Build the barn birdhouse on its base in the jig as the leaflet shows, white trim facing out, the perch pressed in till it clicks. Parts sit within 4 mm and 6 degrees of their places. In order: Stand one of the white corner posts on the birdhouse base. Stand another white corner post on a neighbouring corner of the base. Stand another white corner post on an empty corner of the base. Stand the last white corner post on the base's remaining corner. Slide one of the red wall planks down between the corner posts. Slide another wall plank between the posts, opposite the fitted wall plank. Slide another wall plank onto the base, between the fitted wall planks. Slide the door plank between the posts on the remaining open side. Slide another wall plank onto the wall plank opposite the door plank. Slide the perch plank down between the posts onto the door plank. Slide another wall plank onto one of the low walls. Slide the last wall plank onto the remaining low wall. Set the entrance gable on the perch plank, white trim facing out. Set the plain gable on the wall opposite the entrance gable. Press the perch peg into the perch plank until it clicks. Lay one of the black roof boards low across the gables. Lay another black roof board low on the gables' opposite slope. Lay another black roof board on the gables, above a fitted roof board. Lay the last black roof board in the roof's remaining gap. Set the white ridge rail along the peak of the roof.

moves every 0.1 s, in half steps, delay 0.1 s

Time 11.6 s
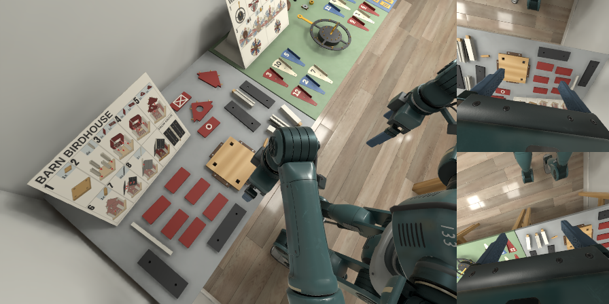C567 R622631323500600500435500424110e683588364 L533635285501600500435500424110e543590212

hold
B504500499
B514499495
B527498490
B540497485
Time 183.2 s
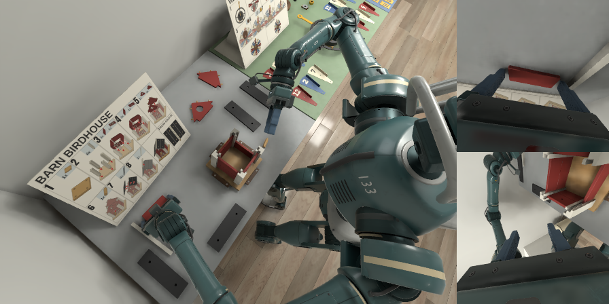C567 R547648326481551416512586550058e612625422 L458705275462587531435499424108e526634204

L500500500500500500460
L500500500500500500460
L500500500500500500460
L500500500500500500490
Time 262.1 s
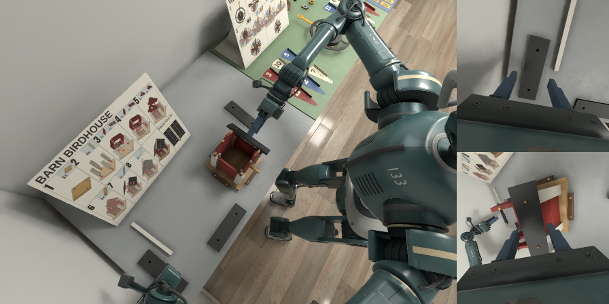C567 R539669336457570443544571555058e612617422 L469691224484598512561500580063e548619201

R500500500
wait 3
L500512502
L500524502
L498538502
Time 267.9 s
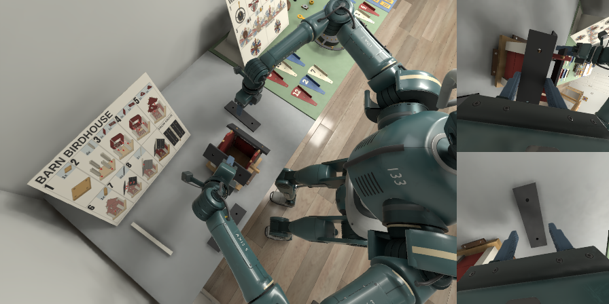C567 R538693376500600500568500574063e598613413 L516670306526569567543429556050e544617209

L503506504
L503506504
L503504504
L504504502
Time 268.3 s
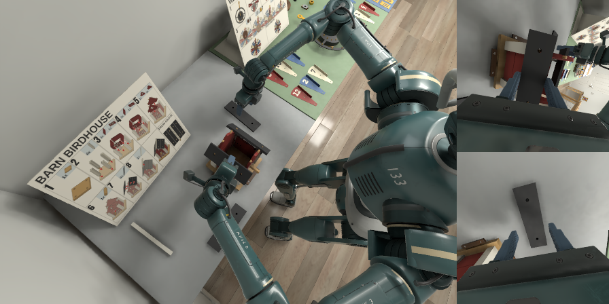C567 R538693376500600500568500574063e598613413 L517671308526569567543429556050e544618210

L504504502
L502504502
L502504502
hold
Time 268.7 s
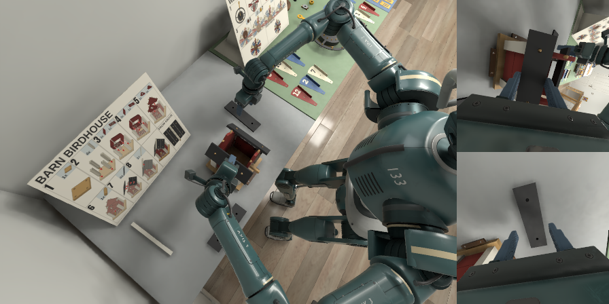C567 R538693376500600500568500574063e598613413 L517672308526569567543429556050e543618210

hold
L500502502
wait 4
L502502500500500500510
L500502500500500500508
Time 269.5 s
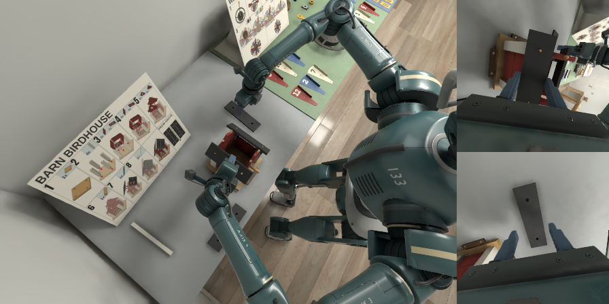C567 R538693376500600500568500574063e598613413 L517672308526569567543429556050e543618211

hold
hold
L500494498
L497488492
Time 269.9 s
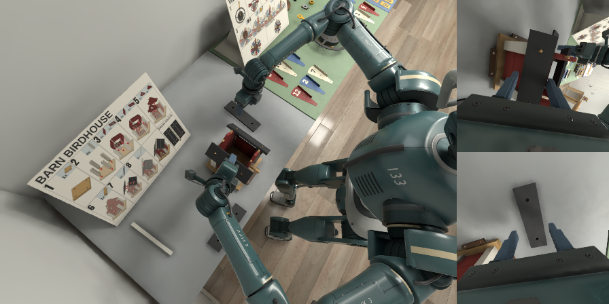C567 R538693376500600500568500574063e598613413 L517673308526569567543429556058e543619211

L494486485
L494486483
L496486487
L497490494
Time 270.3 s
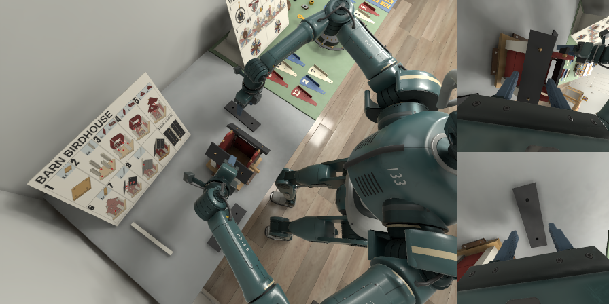C567 R538693376500600500568500574063e598613413 L516670306526569567543429556058e544618209

L498496498
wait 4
L500500500
hold
hold
R500512500
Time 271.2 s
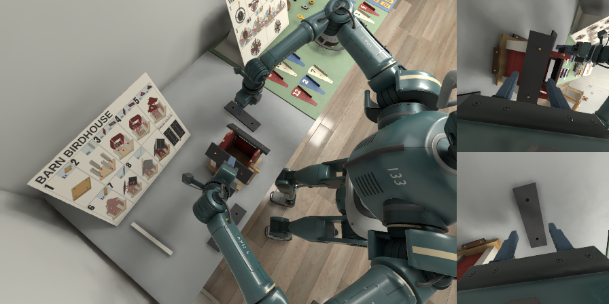C567 R538693376500600500568500574063e598613413 L516669305526569567543429556058e544617208

R500524500
R500538500
R500546500
R500542500
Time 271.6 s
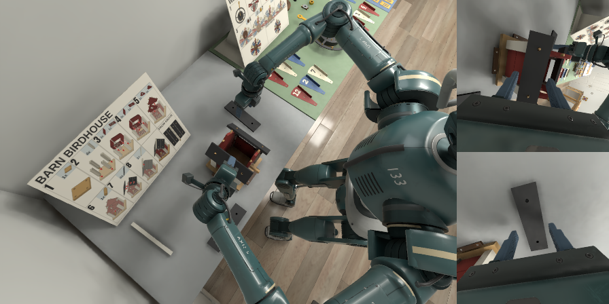C567 R538697376501600500568500574063e597615413 L516669305526569567543429556058e544617208

R500532500
R500522500500500500500
R500514500
R500508500
